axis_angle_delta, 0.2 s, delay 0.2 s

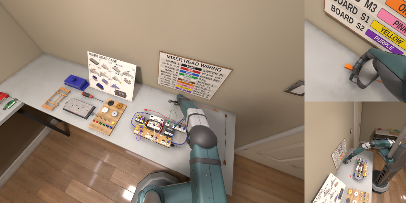R 214 736 -4, -18 11 -98, 49 87 0, 0, tips 18 39 106, 19 53 108, 6 43 74. Base. Head 82 58. Camera -51 241 855, 7 52 -85, 99 -14 0

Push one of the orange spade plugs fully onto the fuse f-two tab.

position: 0.0 0.0 -0.1; rotation: -0.50 0.78 0.38 0.1; thumb: 0.0 0.5 -0.3; index: 0.1 -0.7 -0.3; middle: 0.0 0.0 0.0
base: 0.0 0.0 0.0
